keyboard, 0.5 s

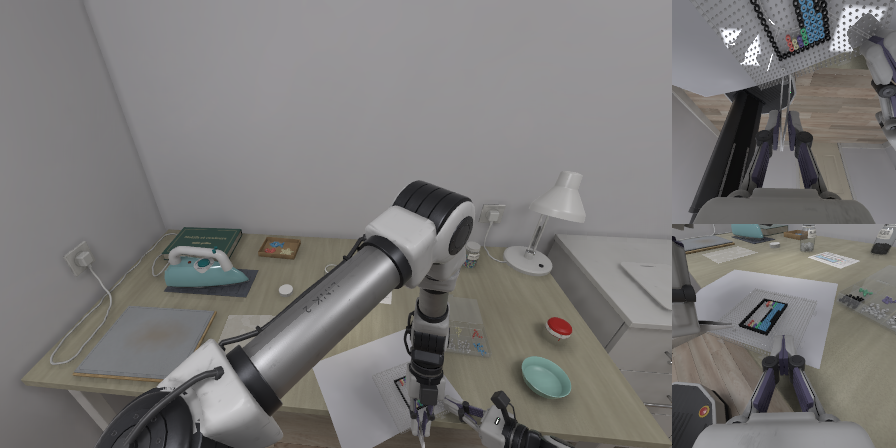R 274 770 389, -67 34 66, 70 0 71, 0. L 182 733 325, -4 92 -38, 100 0 -9, 11. Camera 791, 0 54 84, 100 0 0

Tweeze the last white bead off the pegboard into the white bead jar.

L> a3 f6 w1
